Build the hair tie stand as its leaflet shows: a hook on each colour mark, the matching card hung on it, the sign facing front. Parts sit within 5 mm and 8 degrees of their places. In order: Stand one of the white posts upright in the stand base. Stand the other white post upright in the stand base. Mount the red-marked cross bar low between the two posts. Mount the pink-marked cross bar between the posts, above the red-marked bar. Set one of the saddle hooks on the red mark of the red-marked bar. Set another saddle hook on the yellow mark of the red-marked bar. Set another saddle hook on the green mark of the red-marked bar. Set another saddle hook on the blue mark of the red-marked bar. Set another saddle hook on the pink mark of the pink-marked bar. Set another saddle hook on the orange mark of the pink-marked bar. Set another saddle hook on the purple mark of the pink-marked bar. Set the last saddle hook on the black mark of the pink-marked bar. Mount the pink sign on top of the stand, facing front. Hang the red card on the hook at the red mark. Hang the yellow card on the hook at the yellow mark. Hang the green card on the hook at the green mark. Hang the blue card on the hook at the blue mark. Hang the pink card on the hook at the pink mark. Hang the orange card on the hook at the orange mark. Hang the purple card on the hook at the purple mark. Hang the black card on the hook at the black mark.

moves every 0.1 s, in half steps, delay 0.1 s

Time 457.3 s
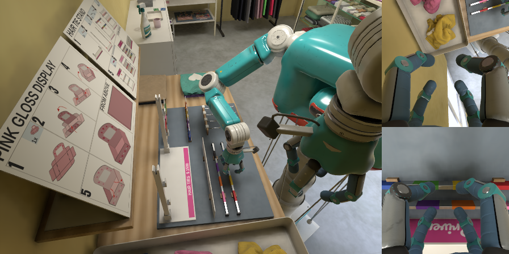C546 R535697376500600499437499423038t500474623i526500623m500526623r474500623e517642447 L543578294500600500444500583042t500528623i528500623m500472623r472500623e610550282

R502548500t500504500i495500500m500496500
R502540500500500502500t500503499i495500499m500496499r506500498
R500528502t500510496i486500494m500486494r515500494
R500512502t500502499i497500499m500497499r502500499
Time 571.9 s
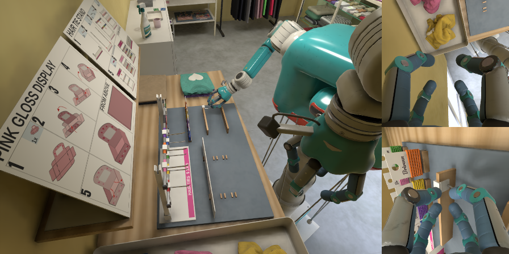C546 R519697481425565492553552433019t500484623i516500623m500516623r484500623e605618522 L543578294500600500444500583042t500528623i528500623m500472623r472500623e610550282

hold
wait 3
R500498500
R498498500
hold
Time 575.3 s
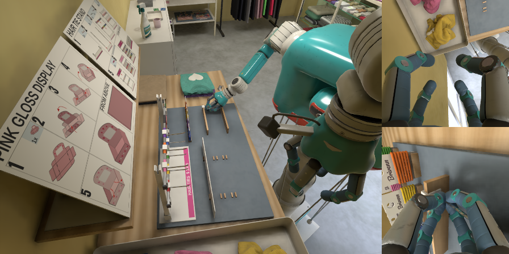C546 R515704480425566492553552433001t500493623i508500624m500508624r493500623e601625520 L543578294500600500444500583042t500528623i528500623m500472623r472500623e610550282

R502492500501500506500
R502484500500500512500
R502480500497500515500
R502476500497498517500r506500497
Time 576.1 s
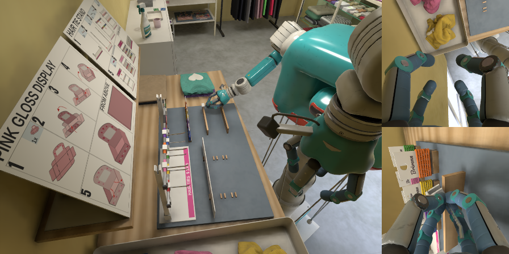C546 R515698480414551491543560432000t500494623i507500623m500508624r493500623e615631511 L543578294500600500444500583042t500528623i528500623m500472623r472500623e610550282

Ri493501497r506501497
hold
R500496500
Ri493501496m500488493r506501497
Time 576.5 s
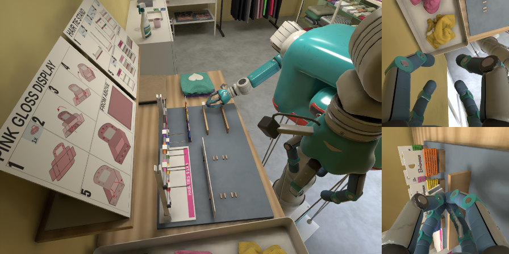C546 R515696480412546490540562432000t500494623i507500623m500508624r493500623e621634506 L543578294500600500444500583042t500528623i528500623m500472623r472500623e610550282

R500496498t500507496i493501496r506501497
R495488485498500500500i493501496r506501497
R490476469496500501500i493501496r506501497
R481464449494500501500i493502496r506502497
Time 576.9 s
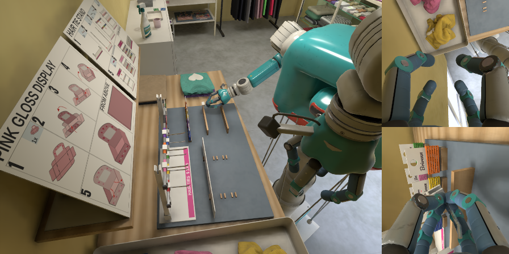C546 R515694478412546490540561431000t500494623i507500623m500507624r493500623e620634507 L543578294500600500444500583042t500528623i528500623m500472623r472500623e610550282

R474454432491502504500i494502496r506502497
R472448422491502504500i494502497r506502497
R473446418490500502500i494502497r506502497
R473446416488500502500i493502497m500488493r505502497
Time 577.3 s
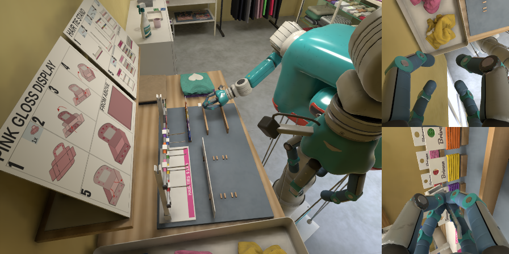C546 R509684463411543488538557427000t500494623i507500623m500507624r493500623e612635510 L543578294500600500444500583042t500528623i528500623m500472623r472500623e610550282

R473448416488500502500i493502497r505502498
R472450414490500502500i493502497r505502498
R474448413490500502500i493502496r505502497
R474448415488500502500i493502496r506502497
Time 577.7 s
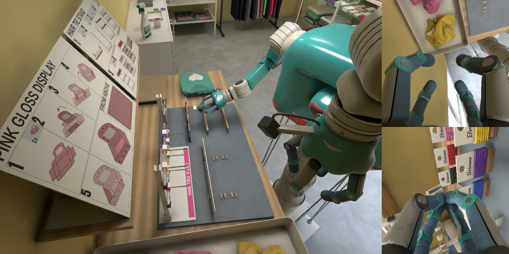C546 R503673444410541485537552423000t500494623i507500623m500507624r493500623e599644508 L543578294500600500444500583042t500528623i528500623m500472623r472500623e610550282

R474446415488500502500i493502496r505502497
R472448414488500502500i494502496r505502497
R470450414488500502500i494502496r505502497
R469448417490500502500i494502497r505502497
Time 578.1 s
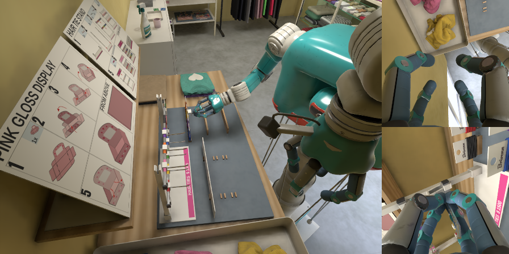C546 R497662426409538482536546418000t500494623i507500623m500507624r493500623e585656497 L543578294500600500444500583042t500528623i528500623m500472623r472500623e610550282

R469446419490498502500i493502497m500487492r505502497
R471440420488498502500i493502497r505502497
R473434426488500502500i493502497r505502498
R476430433490500500500i493502497r505502498
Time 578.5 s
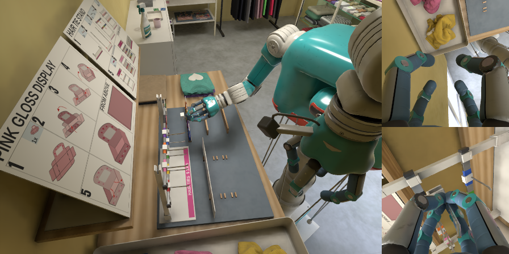C546 R491650408409535478535540415000t500494623i507500623m500507623r493500622e569666480 L543578294500600500444500583042t500528623i528500623m500472623r472500623e610550282

R474430444492500500500i493502497r505502498
R460446463494500501500i493502496m500488493r506502497
R449468482496500501500i493502496r506502497
R452488494i494502496r506502497
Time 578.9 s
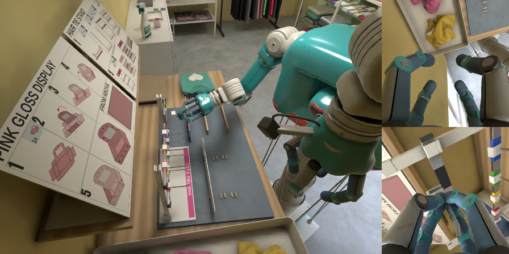C546 R483638398409533477535535413000t500494623i507500623m500507623r493500623e553667463 L543578294500600500444500583042t500528623i528500623m500472623r472500623e610550282

R463498497i494502497r506502497
R480500500i494502497r506502497
R494498501i493502497r505502497
Ri493502496r505502497
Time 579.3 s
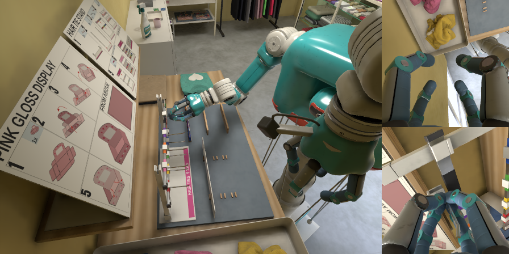C546 R476638397409533477535535413000t500494623i507500623m500507623r494500623e548665461 L543578294500600500444500583042t500528623i528500623m500472623r472500623e610550282

Ri493502496r505502497
Ri493502496r505502497
Ri494502497r505502497
Ri494502497r505502498
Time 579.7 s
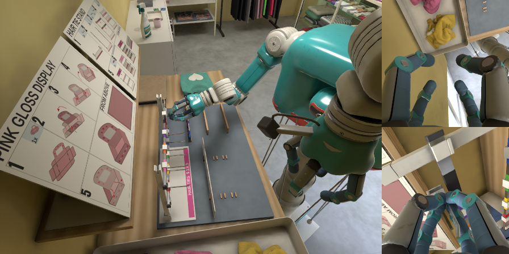C546 R476638397409533476535535413000t500494623i507500623m500507623r493500622e548665461 L543578294500600500444500583042t500528623i528500623m500472623r472500623e610550282

R504498501i494502497r505502498
Ri494502497r506502498
Ri494502497r506502497
Ri493502497r506502497
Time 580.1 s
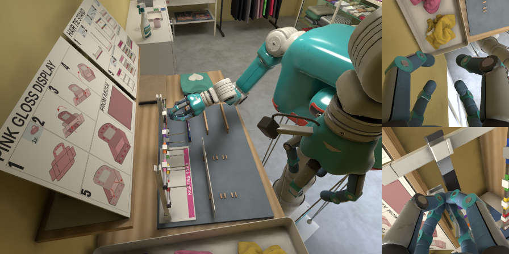C546 R476638397409533476535535413000t500494623i507500623m500507624r493500623e548665461 L543578294500600500444500583042t500528623i528500623m500472623r472500623e610550282

Ri493502497r505502497
R500498500500500502500i493502496r505502497
R500500500501502504500i493502496r505502497
R500502502502504508500i493502496r505502497
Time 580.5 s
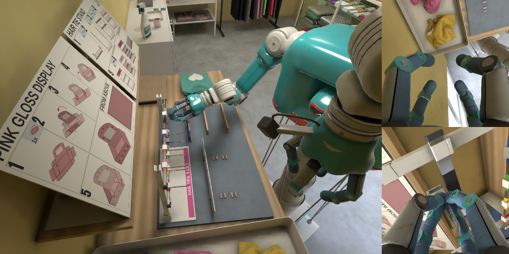C546 R476638397408532477535535413000t500494623i507500623m500507624r493500623e548665461 L543578294500600500444500583042t500528623i528500623m500472623r472500623e610550282

R498502502502504508500i494502497r505502497
R498502500502502508500i494502497r505502497
R498504500502502508500i494502497r505502497
R498506500501502506500i493502497r505502498
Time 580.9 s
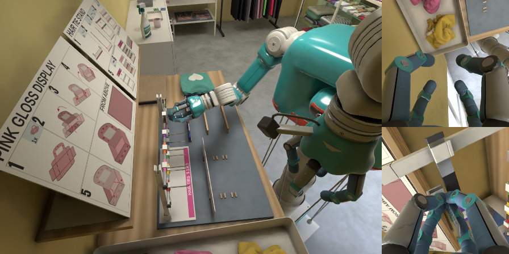C546 R476639397406527479530538413000t500494623i507500623m500507623r493500622e550665462 L543578294500600500444500583042t500528623i528500623m500472623r472500623e610550282

R500510500501502504500i493502497r505502498
R500508502i493502497r505502498
Ri493502496r506502497
Ri494502496r506502497
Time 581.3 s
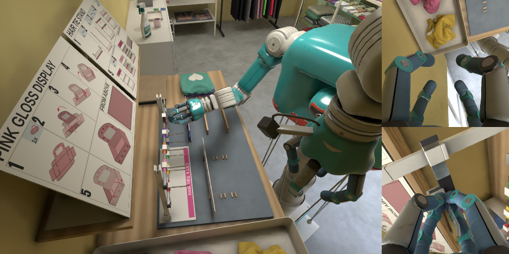C546 R475641397405525480528539412000t500494623i507500624m500507624r493500623e552666463 L543578294500600500444500583042t500528623i528500623m500472623r472500623e610550282

Ri494502496r506502497
Ri494502497r506502497
R502500500502500498500i493502497r505502497
R502508500i493502497r505502497
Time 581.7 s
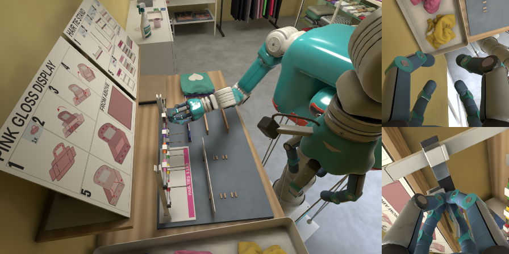C546 R475641397405525480529539413000t500494623i507500623m500507623r493500623e552666463 L543578294500600500444500583042t500528623i528500623m500472623r472500623e610550282

R502514500502500498500i493502496r505502497
R502518502502500498500i493502496r505502497
R500514502i493502496r505502497
Ri494502497r505502497
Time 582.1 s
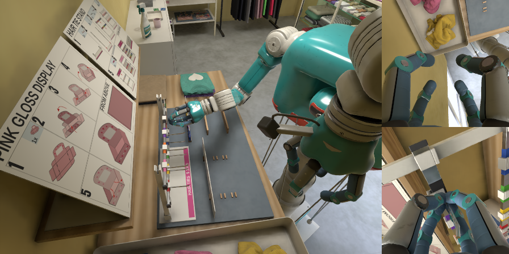C546 R475645397406528481529540413000t500494623i507500623m500507623r493500622e553666463 L543578294500600500444500583042t500528623i528500623m500472623r472500623e610550282

Ri494502497r505502498
Ri494502497r505502498
Ri494502497r506502498
Rt500504498i497501498m500494496r503501498
Rt500501500i499500500m500499500r500500499
Rt500498500i501500500m500501500r498500500
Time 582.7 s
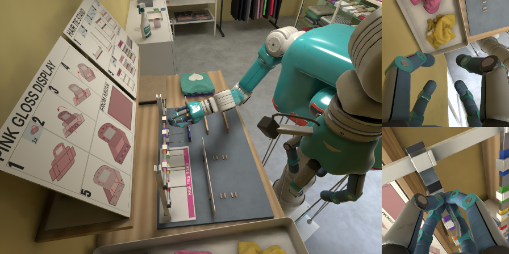C546 R475645397406528481529540413000t500494623i507500623m500508624r493500623e553666463 L543578294500600500444500583042t500528623i528500623m500472623r472500623e610550282

Rt500497500i503500500m500502500r497500500
Rt500496500i504500500m500503500r496500500
Rt500492500i508500500m500508499r492500500
Rr494500501
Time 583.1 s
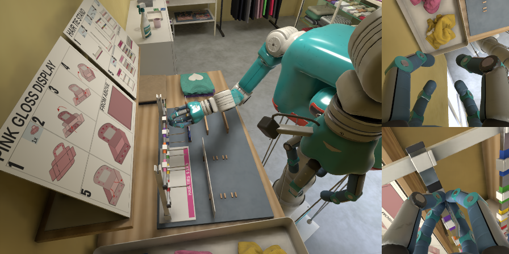C546 R475645397406528481529540413005t500491623i510500623m500510624r491500623e553666463 L543578294500600500444500583042t500528623i528500623m500472623r472500623e610550282

Rt500495500m500505500
Ri502500500m500502500r498500500
hold
Rr499500500
hold
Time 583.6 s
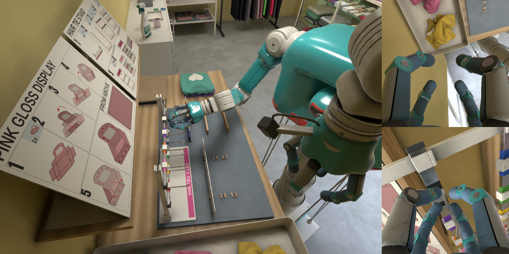C546 R475645397406528481529540413019t500484623i516500623m500516623r484500623e553666463 L543578294500600500444500583042t500528623i528500623m500472623r472500623e610550282

hold
Re486492511
Re458474533
Re436458546
R500496502e430448545
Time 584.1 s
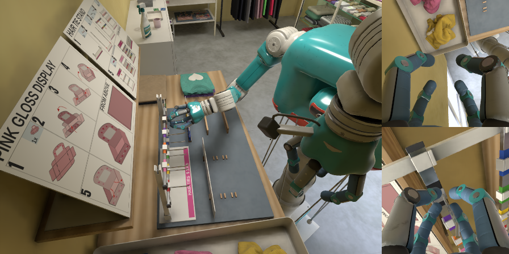C546 R475645397406528481530540413019t500484623i516500623m500516623r484500623e549664467 L543578294500600500444500583042t500528623i528500623m500472623r472500623e610550282

R500494502e433442540
Re433438534
R500496502500502502500e436434527
R500496502e439432521
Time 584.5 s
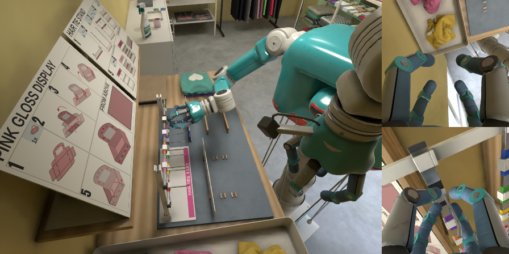C546 R475645397406528481530540413019t500484623i516500623m500516623r484500623e534652475 L543578294500600500444500583042t500528623i528500623m500472623r472500623e610550282

Re444432516
R500496500e449434508
Re452432504
Re455432499
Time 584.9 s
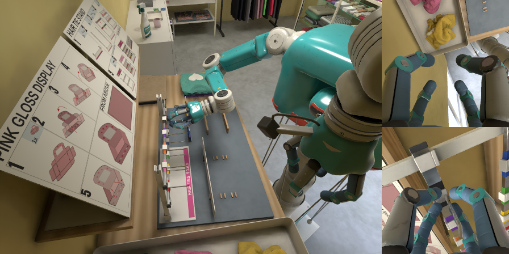C546 R475645397406527481529540413019t500484623i516500623m500516623r484500623e522637479 L543578294500600500444500583042t500528623i528500623m500472623r472500623e610550282

R502496500e458432496
R502496500498500500500e462434492
Re465436489
R500496502e471440486
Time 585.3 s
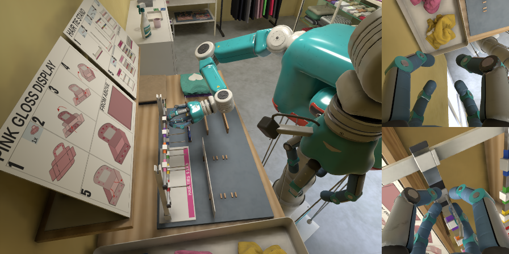C546 R475646397406527481529540413019t500484623i516500623m500516623r484500623e513622477 L543578294500600500444500583042t500528623i528500623m500472623r472500623e610550282

Re474442483
Re475442479
R502496500e477442476
Re480444471
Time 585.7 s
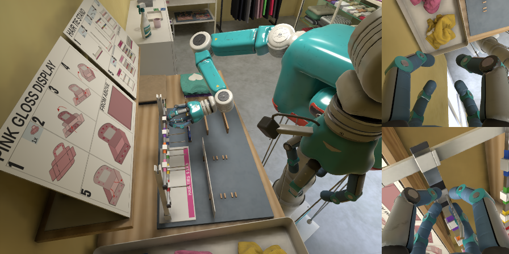C546 R475646397406528481529539413019t500484623i516500623m500516623r484500623e507610473 L543578294500600500444500583042t500528623i528500623m500472623r472500623e610550282

R502494500e482446473
R502496500500498500500e486448470
R502496500e487448468
Re488448464
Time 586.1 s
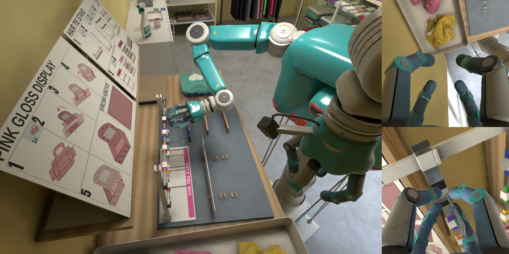C546 R475645397406528481530539413019t500484623i516500623m500516623r484500623e503598467 L543578294500600500444500583042t500528623i528500623m500472623r472500623e610550282

Re490452459 Le500498500
R500496500e493450456
R509496502t500497500i503500500m500503500r497500500e496464462
R527490503500500502500e497482474
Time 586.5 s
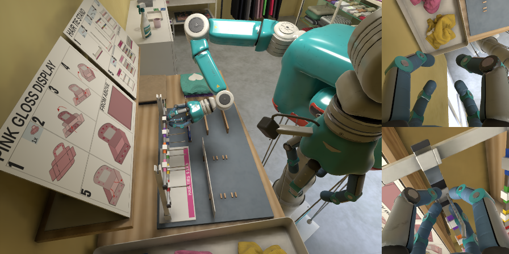C546 R475645397406528481530540413019t500484623i516500623m500516623r484500623e501587459 L543578294500600500444500583042t500528623i528500623m500472623r472500623e610550282

R550488506m500502500
R571486508
R578492502494504493500
R575508489485508478500
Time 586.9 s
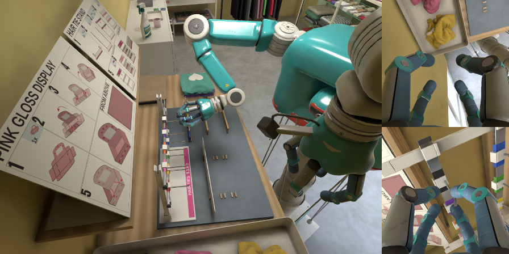C546 R487643398406528481530539413024t500481623i519500623m500518623r481500623e500585455 L543578294500600500444500583042t500528623i528500623m500472623r472500623e610550282

R564524475479512468500
R550534465475516458500e498532472
R539536461472518455500e501526477
R531534461472522455500
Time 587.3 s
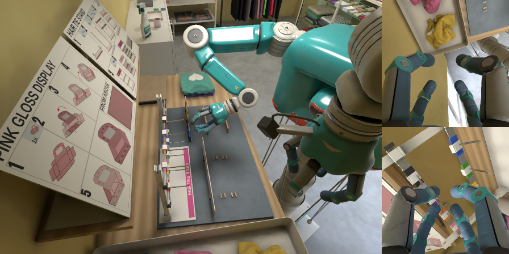C546 R500650392414549484528517405024t500481623i519500623m500518623r481500623e499593448 L543578294500600500444500583042t500528623i528500623m500472623r472500623e610550282

R525534464474524454500
R522532467476526454500
R520530467479528455500
R516528468481530457500
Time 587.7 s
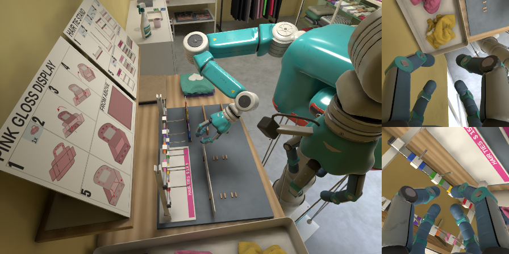C546 R505658384433573488510492401024t500481623i519500623m500518623r481500623e500598447 L543578294500600500444500583042t500528623i528500623m500472623r472500623e610550282

R513530473483532457500
R509530476485534456500
R508530478489536457500
R508530480491538457500
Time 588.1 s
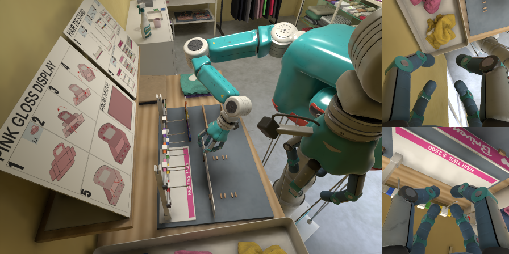C546 R508665378457590492480482404024t500481623i519500623m500518623r481500623e500604446 L543578294500600500444500583042t500528623i528500623m500472623r472500623e610550282

R507534482494538458500
R503534485498538460500
R504542489498536462500
R504558491499532467500
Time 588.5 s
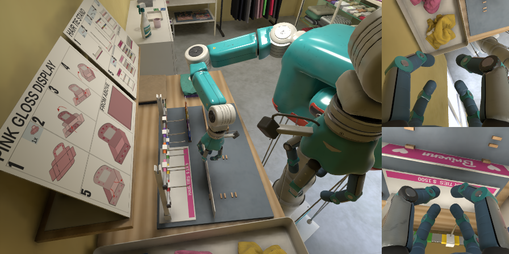C546 R510673374486599498449491414024t500481623i519500623m500518623r481500623e502610445 L543578294500600500444500583042t500528623i528500623m500472623r472500623e610550282

R503564495499522478500
R502552498500510490500
R500534500500504498500
R502514502
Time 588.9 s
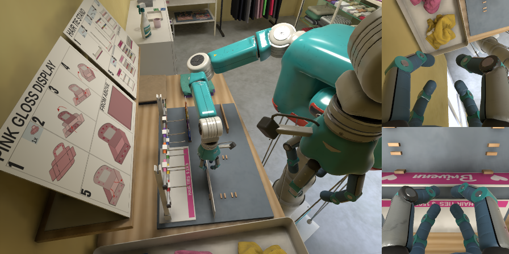C546 R511686373500600499437499423024t500481623i519500623m500518623r481500623e504618444 L543578294500600500444500583042t500528623i528500623m500472623r472500623e610550282

hold
hold
hold
R500512502
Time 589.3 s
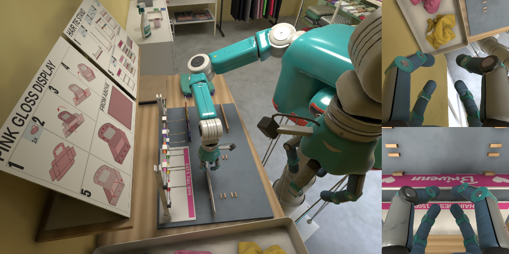C546 R511687373500600499436499423024t500481623i519500623m500518623r481500623e504619444 L543578294500600500444500583042t500528623i528500623m500472623r472500623e610550282

R502528502
R502538502
R502538502500498498500
R502532502
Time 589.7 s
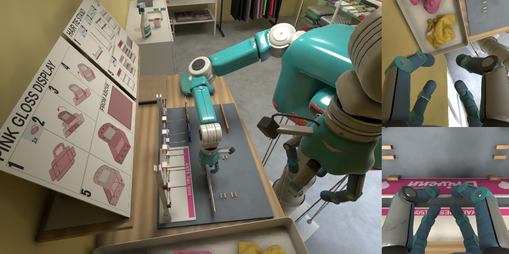C546 R511694373500600499436499423024t500481623i519500623m500518623r481500623e506622444 L543578294500600500444500583042t500528623i528500623m500472623r472500623e610550282

R502524502500500500500
R502512502
hold
hold
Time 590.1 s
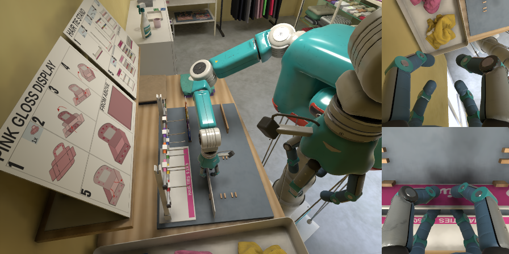C546 R511699373501600499437500423024t500481623i519500623m500518623r481500623e507625443 L543578294500600500444500583042t500528623i528500623m500472623r472500623e610550282

Rt500505500i495500500m500496500r504500500
Rm500495500r505500500
Rt500505500i494500500m500495500r505500500
Rt500505500i494500500m500495500r505500500
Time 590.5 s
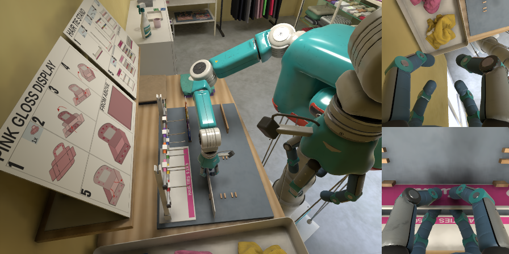C546 R511698373501600499437499423017t500485623i515500624m500515623r484500623e507625443 L543578294500600500444500583042t500528623i528500623m500472623r472500623e610550282

Rt500505500i494500500m500495500r505500500
Rt500505500i494500500m500495500r506500500
Rt500505500i494500500m500495500r506500500
Rt500501499i497500499m500499499
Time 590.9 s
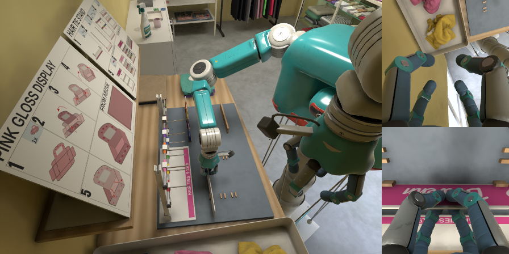C546 R511698373501600499437499423007t500490624i510500624m500511624r489500624e507625443 L543578294500600500444500583042t500528623i528500623m500472623r472500623e610550282

Rt500510494i484500490m500485491r515500491
Rt500520486i471500477m500472479r528500478
Rt500526479i465500466m500465468r535500466
Rt500524481i466500468m500467471r533500469
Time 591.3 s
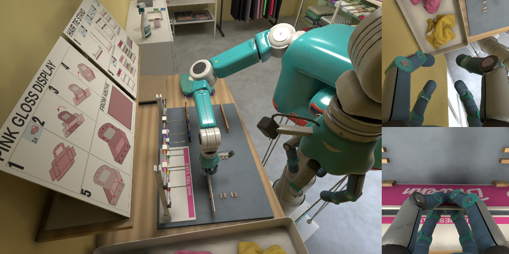C546 R511698373501600499437499423002t500493622i507500623m500508622r492500623e507625443 L543578294500600500444500583042t500528623i528500623m500472623r472500623e610550282

hold
hold
R502482500
R502466500
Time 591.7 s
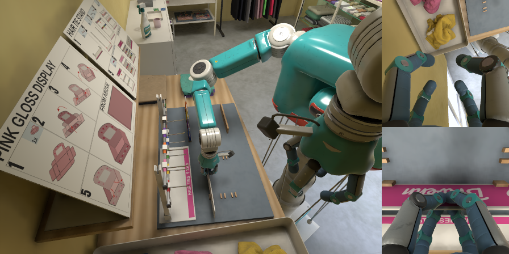C546 R511698373501600499437499422001t500493622i507500623m500508622r493500623e507625443 L543578294500600500444500583042t500528623i528500623m500472623r472500623e610550282

R502460502
R500466502
R500478502
hold
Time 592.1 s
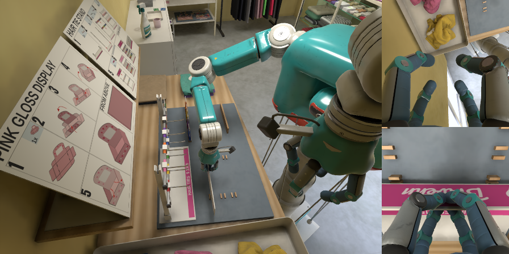C546 R511691373500600499437499423001t500493622i507500623m500508622r493500623e505622444 L543578294500600500444500583042t500528623i528500623m500472623r472500623e610550282

hold
hold
R498478500
R494458499
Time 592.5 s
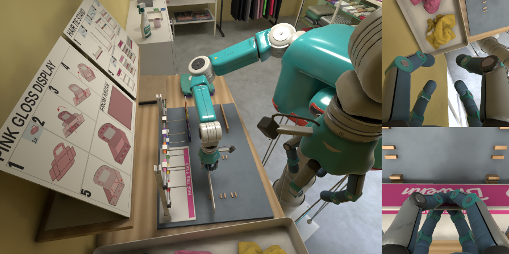C546 R511691373501600499437500423001t500493622i507500623m500508622r493500623e505622444 L543578294500600500444500583042t500528623i528500623m500472623r472500623e610550282

R488434500
R486416501
R484404499
R484400501500500502500e486446501
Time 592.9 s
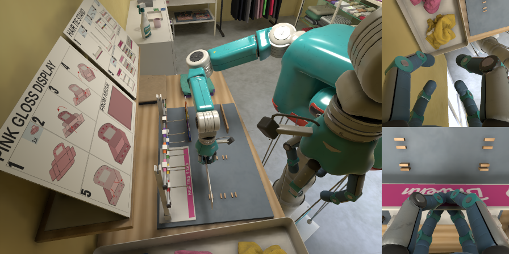C546 R508676373500600499437499422001t500493622i507500623m500508622r493500623e503615445 L543578294500600500444500583042t500528623i528500623m500472623r472500623e610550282

R486398501e487442505
R484398501e490444500
R485398499
R485398499498500500500
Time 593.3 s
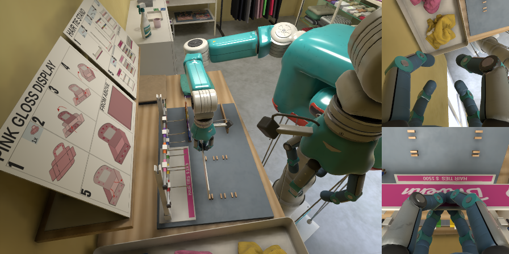C546 R504654373499600499437499422001t500493622i507500623m500508622r493500623e500603446 L543578294500600500444500583042t500528623i528500623m500472623r472500623e610550282

R486400501
R484398501
R484398499500498500500
R484400499500498502500e501438496
